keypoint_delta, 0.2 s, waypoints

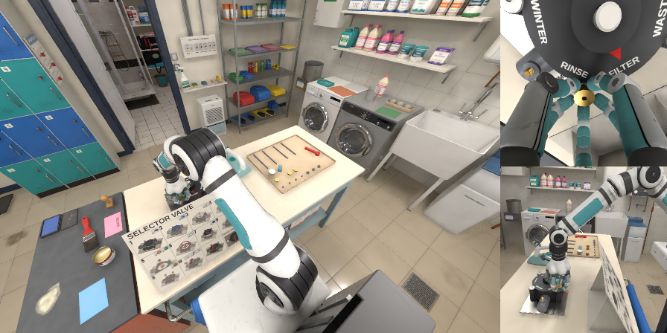R -356 754 534, 1 100 1, 60 0 -80, 26, tips 0 -20 147, 20 -7 147, 13 17 147, -13 17 147, -20 -7 147. Base. Head -33 44. Camera 856, 0 70 71, 100 0 0

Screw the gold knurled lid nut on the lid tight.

R500500501514500485488500512t500509494i485505491m491487491r510487491l514505491 B500500500
